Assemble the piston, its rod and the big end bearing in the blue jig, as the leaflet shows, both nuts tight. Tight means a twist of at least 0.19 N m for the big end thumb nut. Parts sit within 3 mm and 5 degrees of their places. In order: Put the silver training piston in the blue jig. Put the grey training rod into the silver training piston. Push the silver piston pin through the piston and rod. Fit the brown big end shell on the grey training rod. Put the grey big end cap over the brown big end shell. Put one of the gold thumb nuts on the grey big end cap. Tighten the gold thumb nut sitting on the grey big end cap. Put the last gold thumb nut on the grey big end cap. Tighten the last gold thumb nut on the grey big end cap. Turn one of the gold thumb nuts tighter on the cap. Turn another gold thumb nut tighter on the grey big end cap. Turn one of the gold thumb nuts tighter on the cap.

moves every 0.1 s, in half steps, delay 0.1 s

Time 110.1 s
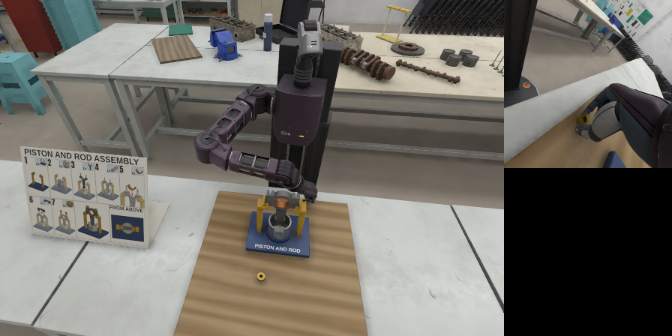C543 R546690419500600500598500522010t513522604i513553605m506536560r492534553l482533548e462639433

R502476501r500500498l500500498e499476497
Ri501488496m500500497r500500498l500500498e500496500
Rr500500498l500500498
hold
Rm500500498r500500498l500501498
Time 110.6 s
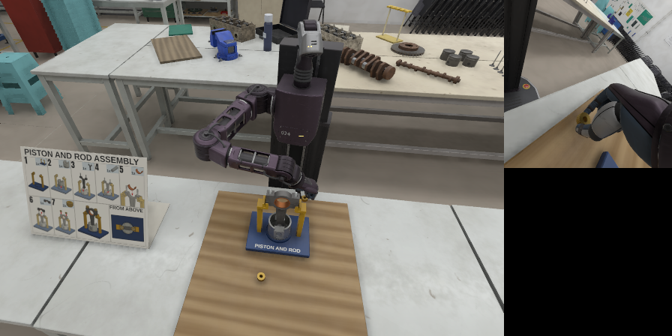C543 R546686419500600500598500522010t513523605i513554605m506536555r492533551l482533545e461636433

hold
R500490496
R496466485503500503500m500501499r499501499l500501499
R489440475505502504500
R486418467505504504500
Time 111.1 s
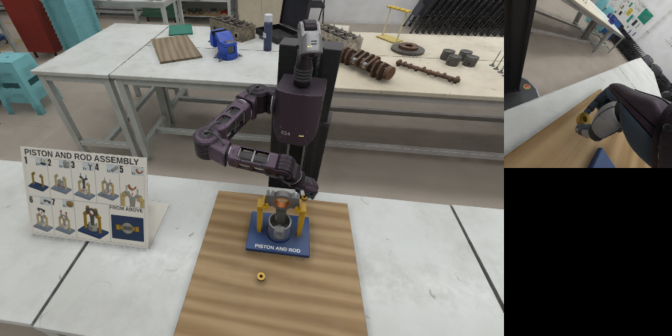C543 R544679416499600502598501521010t513523605i513554605m506537553r492534548l482535543e462633432

R483402464502508505500e505438498
R482396461499512506500r500501499e506430501
R479392458498518505500e501434507
R477396453497522503500e503442508
R474400447497526503500e504440511
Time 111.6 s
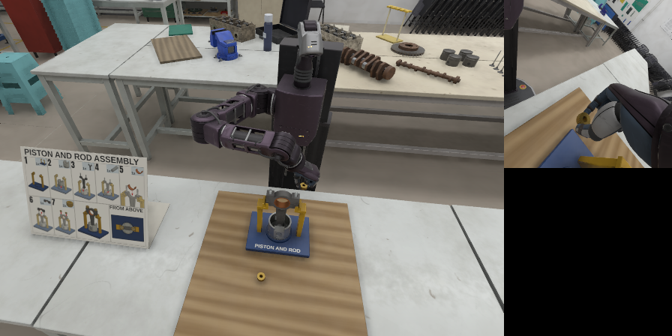C543 R539654406495600502599505510010t513523605i513554605m506537553r492535547l482535543e462619433

R471406439496530500500e505428518
R471420432496534498500e508438517
R470440430495540496500
R474464436495540496500
R482494457495534496500
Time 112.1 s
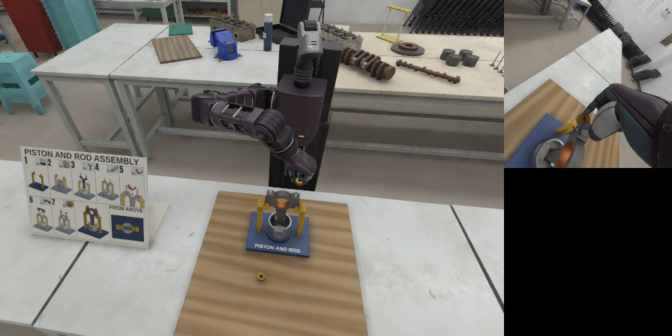C543 R530633386498600500597502475010t513523605i513554605m506537553r492535547l482535543e464604436

R494512480495524496500
R499510493
hold
hold
hold
R504502502
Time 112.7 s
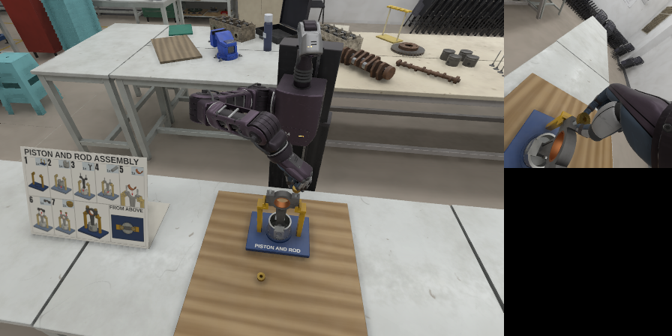C543 R529635383500600498594499465010t513523605i513554605m506537553r492535547l482535543e462604437

R504504502502500501500
R504508502503502499500
R504510502
R502508501
R502508501
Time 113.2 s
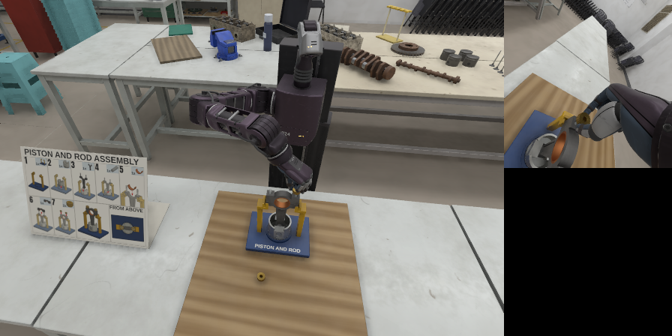C543 R529637383501600500593499464010t513523605i513554605m506537553r492535547l482535543e462605437

R504508502
R504508502
R504508502
hold
R504498502
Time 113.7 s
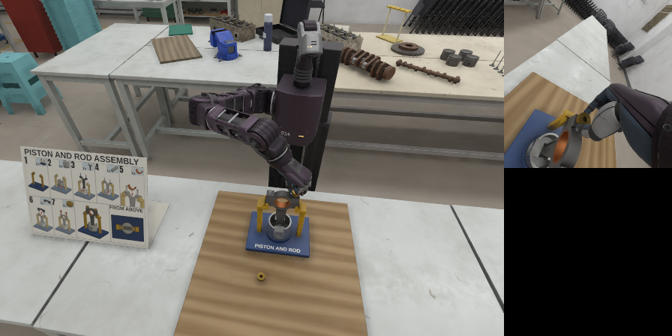C543 R529639383501600499593499464010t513523605i513553605m506537553r492535547l482535543e461607437

hold
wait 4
R502500501500502500500
R500500500502512501500
R500500500501544503500
R502500501499578502500
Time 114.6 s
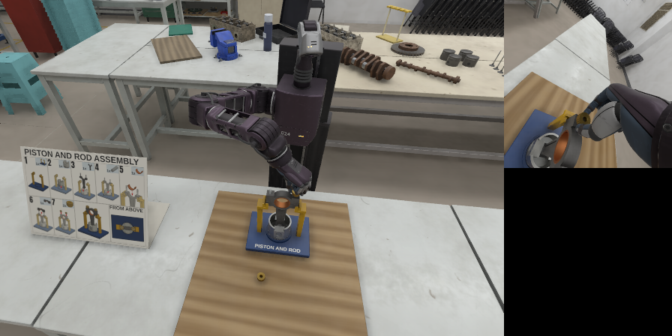C543 R529639383500600500592500461010t513523605i513554605m506537553r492535547l482535543e461606437

R501500503498594499500e508422536
R501500503500598500500
R502500501500598500500
R502500501500600500500
R501498503500600500500e577440504
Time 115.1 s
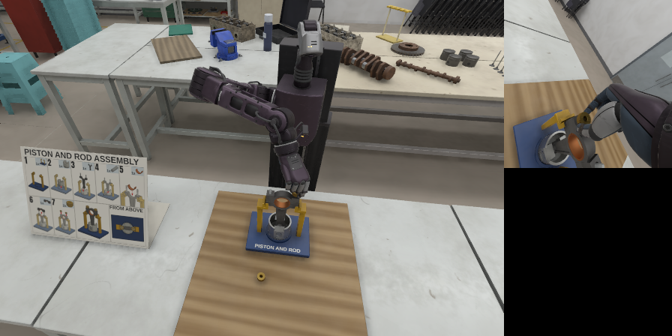C543 R529639383500600500535500406010t512524605i513554605m506537553r492535547l482535543e466588444

R502500501500600500500
R502500501500600500500e597460493
R501500503500590500500t501509497i501491498r500501500e603464500
R501500503499554502500t500503499i500497499
R502498501499508502500t500499500i500501500r500499500
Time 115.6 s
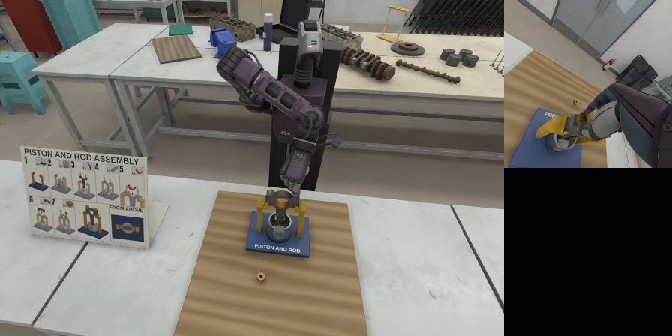C543 R529639383500600500448501414010t513524604i513554605m506537553r492535547l482535543e489575444

R499500502500456500500t500496500i500503500r500499500
R501500503501414498500i500503500e416514511
R501500503501394498500
R502500501500390500500t500498500m500500501r500500501l500500501
R503500499498390499500m500499504r500500503l500500502e409566497
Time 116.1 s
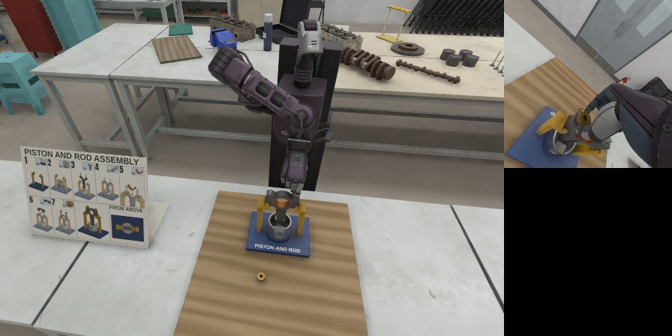C543 R529639384500600501501501400016t512520604i512559605m506537553r492535547l482535543e472581446

R503498499499390497500m500499506r500499503l500499502
R503498499501390498500t501500500m500499506r500501504l500498505
R501500498500392500500t500505500i500495500m499500506r500500506l501498506
R503502499500390500500t500505500
R504500502498396499500i500494500r500499503e522564455
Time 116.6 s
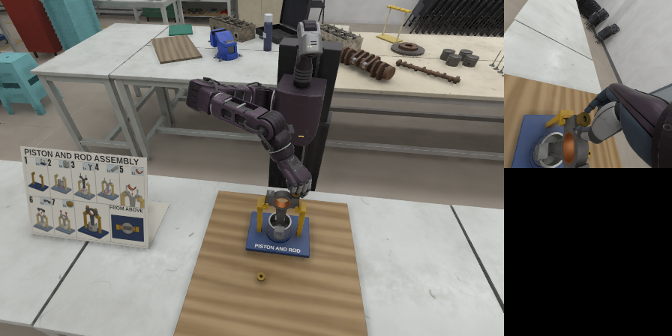C543 R529638383499600500579501439015t512520604i512558605m506536560r492535553l482533548e461599440

R504500502498436499500t501500500i500498500
R503500503500486500500t500505499i501494498r500500499l500500499
R501500503499546502500t501510498i502490497m500500498r500500497l500500498
R502498501499588502500t501513496i502488496m500500497e477442542
R501498503500606500500t502512497r500500498l501500498
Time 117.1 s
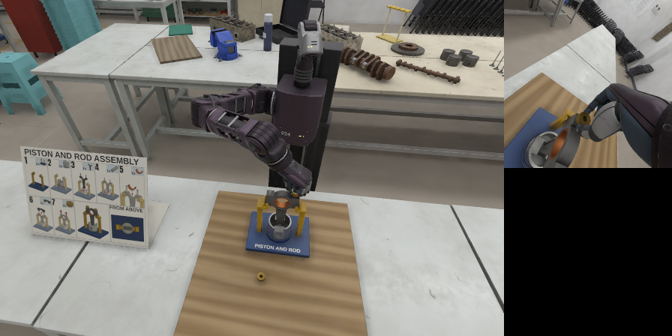C543 R529639383499600500592501460010t512523604i513555605m505536561r492534554l482532549e461602439

R503498503498610499500i501488496m500500497r500500498l501500498
R504498502498608499500r500500498e547400537
R504498502498608499500m500500497r500500498l500500498
R504498502499610502500
R504498502499610502500m500500497r500500498l500500498e601440504
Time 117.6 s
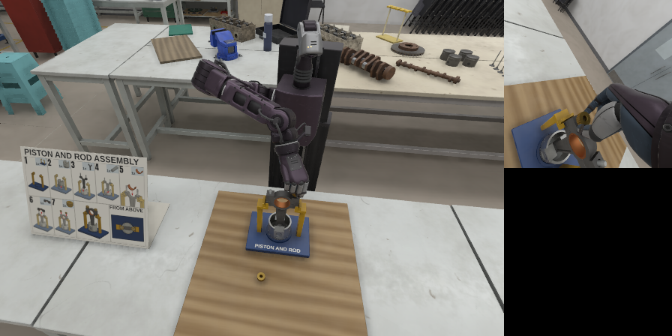C543 R529639383500600501526501403010t511523604i513554605m505537557r492534551l483532546e470583446

R502498501497612501500
R504498502497604501500t503509498i501491498
R504498502499562502500t501503499i500497499m500500501r500500501l500500501
R504498502499512502500t500499500i500501500
R500498500499456502500t500497500i500502500e465500510
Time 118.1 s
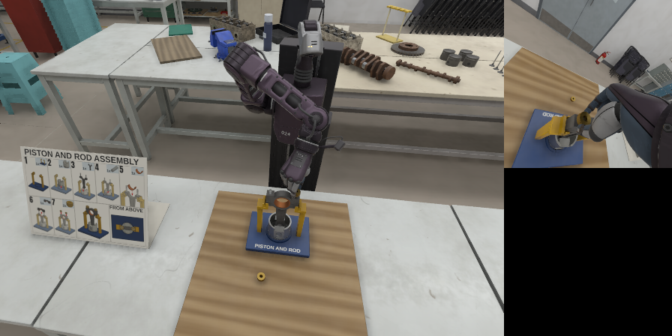C543 R529639383500600500443501418010t511523604i512556605m505537555r492534549l482532545e492574445

R500498500500414500500i500502500
R501500503500396500500
R499500502500392500500t501499500m500500502r500500502l500500501e400546503
R500500500500390500500i500501500
R503500499500390500500t501499500l500500501
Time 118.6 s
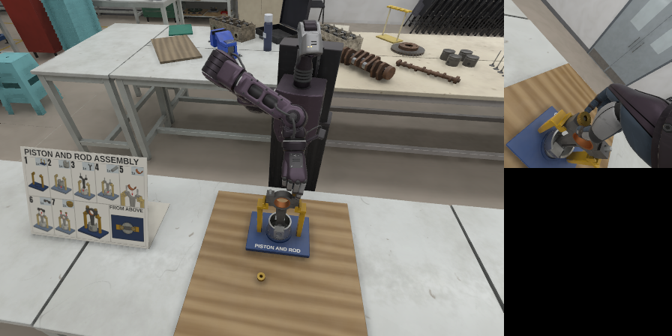C543 R529639383499600501511501401014t511520604i512558605m505536556r492534551l482533546e473580446

R503500499501390498500t501499500m500500502r500500502l500500501
R501500498501392498500t501504500i500495500m500500505r499500503l500500503
R503500499498392499500e497584457
R504500502498398499500i500494500
R504500502498436499500t500499500i500498499
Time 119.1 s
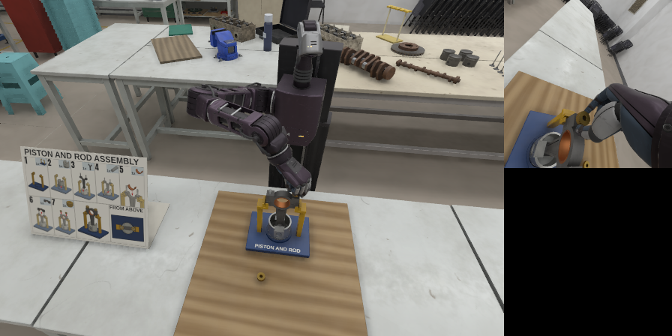C543 R529639383500600500590500456012t512522604i512557606m505536561r491533555l482532549e461603438

R504500502500488500500t500504499i501494498
R503500503499544502500t500509498i502491498m500500498r500500498l501501498e483470523
R501498503499586502500t501513497i502489497m500500497
R501498503500604500500r500500497
R502500501500610500500i501488496m500500497l500500498e522400545
